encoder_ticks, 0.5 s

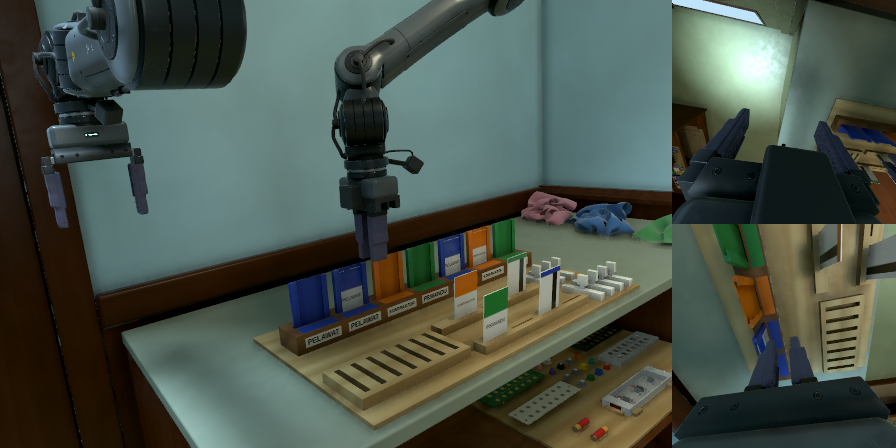R joints 55 20 -102 80 -60 -28 56, 381 -88 143, 0 0 -100, -100 0 0, 20. L joints 16 1 3 83 2 -100 -5, 526 277 260, 0 0 -100, 0 -100 0, 94. Torso joints 692. Base. Camera -225 380 349, 82 -54 -20, -56 -82 -9
2674,2276,893,2961,1367,1727,2685,20,2234,2062,2079,2996,2076,913,1986,94,692,0,0,2048

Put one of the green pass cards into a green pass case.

2604,2448,829,3227,1433,1578,2731,22,2234,2062,2079,2996,2076,914,1987,94,692,0,0,2048
